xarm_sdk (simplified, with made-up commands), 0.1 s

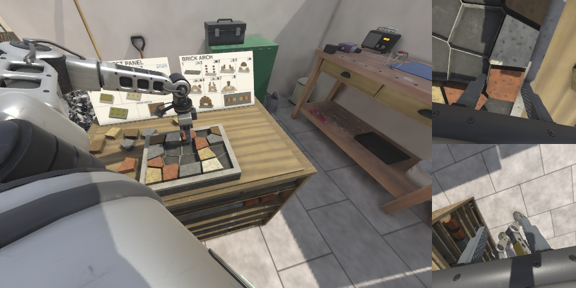R 345 -383 208, 0 0 -100, -72 -70 1, 58. L 389 411 80, 0 0 -100, 64 77 0, 61. Base. Head 37 47. Camera 104 48 496, 54 41 -73, 60 -80 0
right.set_servo_cartesian([344.8, -383.3, 207.9, 179.7, 0.0, -45.7])
right.set_gripper_position(450)
left.set_servo_cartesian([388.5, 411.3, 79.6, 179.8, 0.1, 140.4])
left.set_gripper_position(474)
base.move(0.0, 0.0, 0.0)
head.move(37.1, 47.0)

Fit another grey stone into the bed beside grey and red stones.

left.set_servo_cartesian([388.5, 411.3, 85.6, 179.8, 0.1, 140.4])
left.set_gripper_position(513)
